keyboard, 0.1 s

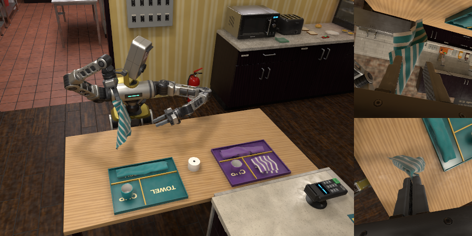R -288 800 1279, 26 96 -11, 8 -13 -99, 2. L -82 1004 1338, -90 29 -34, 36 1 -93, 34. Base. Camera 1178, 2 58 81, 100 -4 0

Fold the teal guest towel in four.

R> e2 L> a5 r2 s1 q1
